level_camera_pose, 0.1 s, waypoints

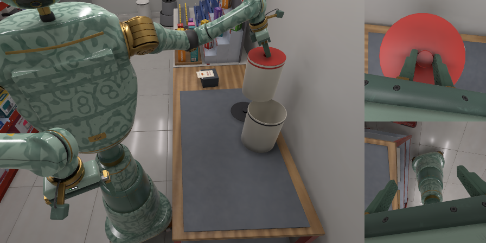R -257 537 245, 0 100 0, -92 0 -39, 110. L 355 513 893, 45 89 -4, -11 0 -99, 29. Base. Camera 982, -3 72 69, 100 4 0
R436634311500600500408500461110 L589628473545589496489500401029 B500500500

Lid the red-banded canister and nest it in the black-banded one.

R435634311500600500408500461110 L593628454546589497493501400000
